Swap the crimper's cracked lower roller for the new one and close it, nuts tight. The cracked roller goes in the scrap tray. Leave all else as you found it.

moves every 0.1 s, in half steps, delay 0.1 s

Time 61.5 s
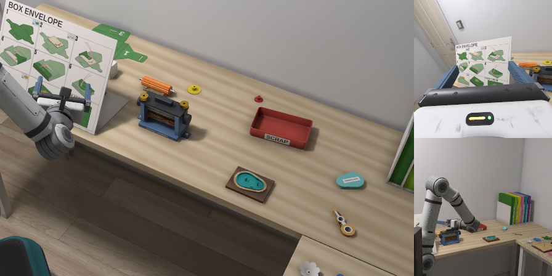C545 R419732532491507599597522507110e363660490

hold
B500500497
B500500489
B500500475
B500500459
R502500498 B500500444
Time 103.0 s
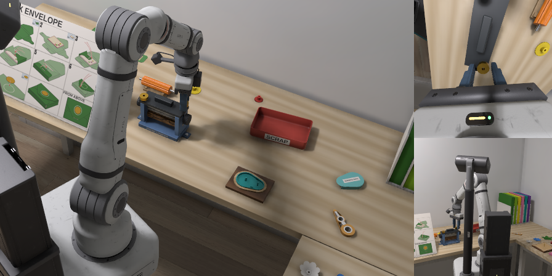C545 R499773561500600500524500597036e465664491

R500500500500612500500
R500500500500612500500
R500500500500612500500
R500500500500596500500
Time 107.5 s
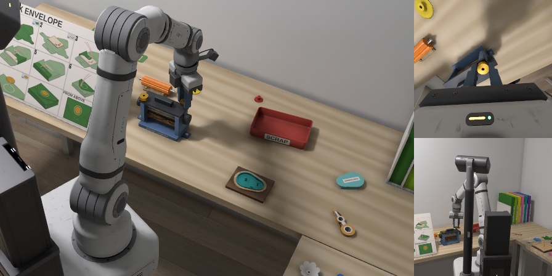C545 R499772561500600500554500416024e465663491

R500484500
R502470498
R515466491500506500500
R532476484500518500500
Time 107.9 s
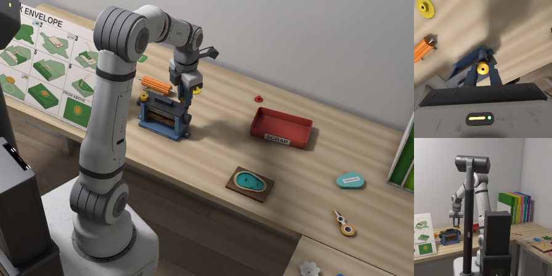C545 R499770561500600500554500416024e465663489

R556490472500546500500
R571504465500576500500
R572518463500596500500
R563528468498606500500
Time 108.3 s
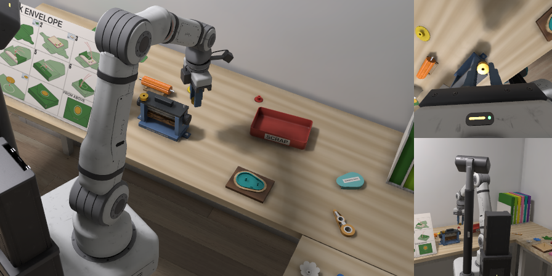C545 R509767556500600500526500403024e467662487

R552538474498610500500
R545548478500612498500
R535560481500612498500
R528568485500610500500
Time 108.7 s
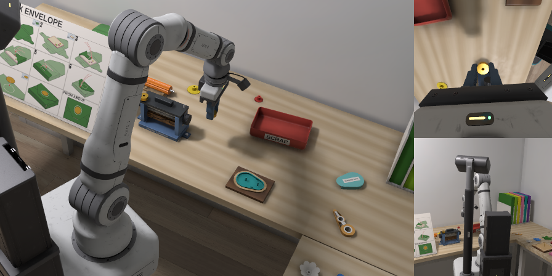C545 R521775550500600500451500413024e473664489

R521576490500598500500
R513578494500582500500
R506566497500552500500
R502550500500526500500
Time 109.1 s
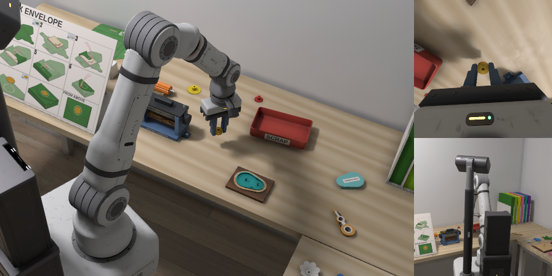C545 R525790548500600500406500465024e481669495

R500534498
R500522498
R500510500
hold
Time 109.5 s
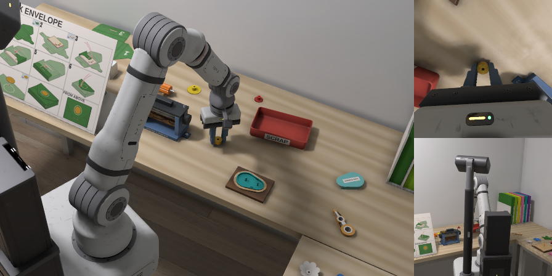C545 R526798547500600500403500476024e484672499

hold
hold
R500500500500500500511
hold
hold
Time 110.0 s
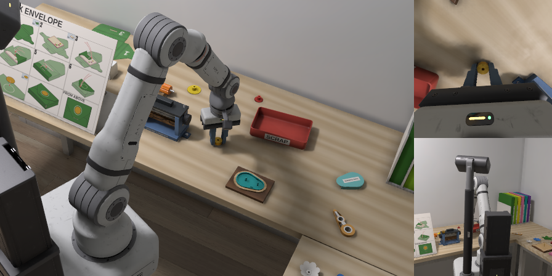C545 R526799547500600500403500476026e484672499

hold
R500486500
R500464500
R496436501500510500500
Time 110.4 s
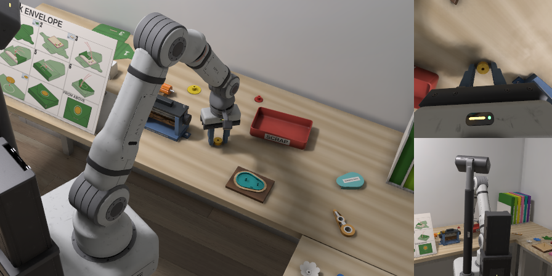C545 R526798548500600500403500476035e484672499

R490412502500524500500
R479396506500542500500
R464392513500562500500
R449404519500578500500
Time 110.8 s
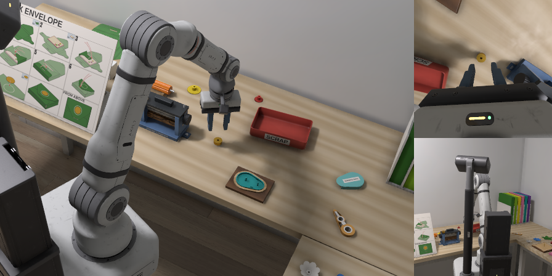C545 R524781548500600500400500492035e477666491

R433422524498588502500
R424442528498590502500
R418460531500590502500
R416474531500590500500
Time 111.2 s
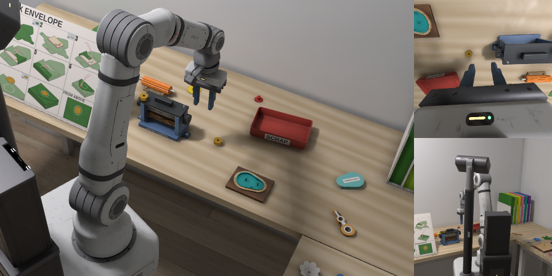C545 R511764553500600500413500549035e466662484

R412486530500590502500
R408496533500588502500
R403506536500586502500
R399516539500576502500
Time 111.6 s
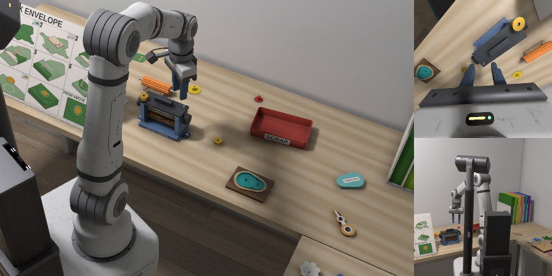C545 R493761559501600500459500591035e460660483

R399526537500564502500
R412534532500546500500
R437540524500526500500
R466544512500512502500
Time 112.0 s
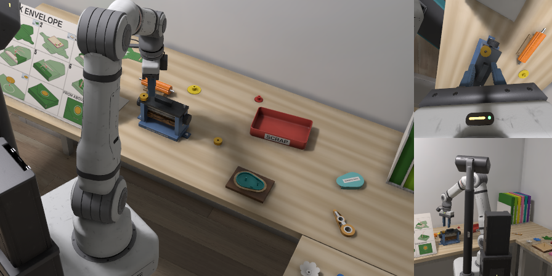C545 R473766566501600500504500600035e456661488

R489542504
R498532500
hold
hold
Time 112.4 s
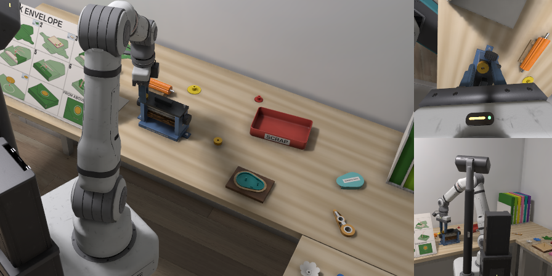C545 R469774568500600500509500600035e456663493

hold
R500500500500500500478
hold
hold
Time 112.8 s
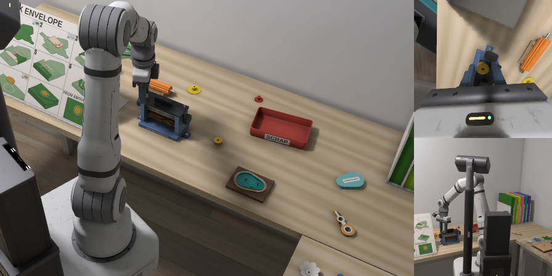C545 R469774568500600500509500600034e456663493

hold
hold
hold
R500500502500476500500
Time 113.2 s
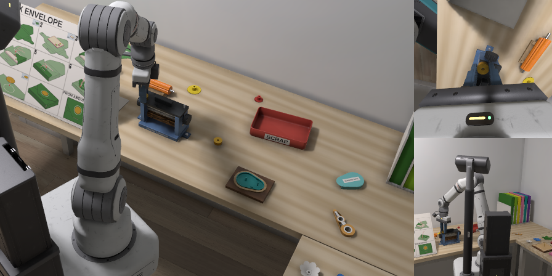C545 R469774568500600500509500600024e456663493

R500500502500434500500
R500500500500402500500
R500500500502390500500
R500500500502390500500
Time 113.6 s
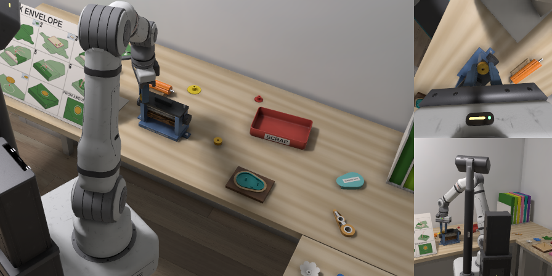C545 R469774568500600500461500592024e456663493

R500500500502390500500
R500498500500390500500
R500498500500388500500
R500498500502388500500
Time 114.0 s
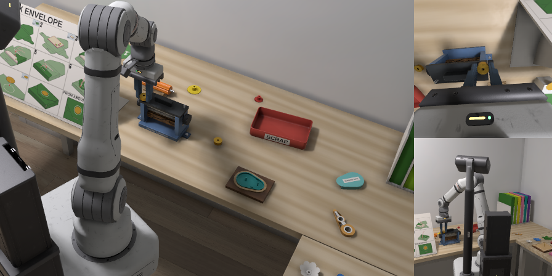C545 R469774568500600500407500538024e456663493

R500498500500390500500
R500498500500390500500
R500498500500390500500
R500498500500390500500
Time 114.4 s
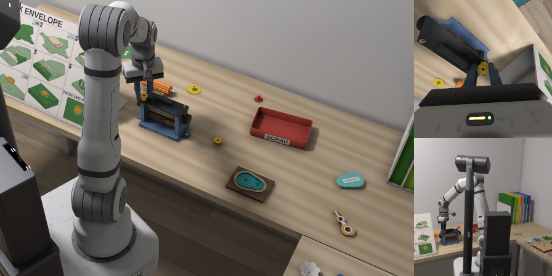C545 R469774568500600500408500460024e456663493

R500498500500390500500
R500498500500390500500
R500498500500388500500
R500498500500388500500
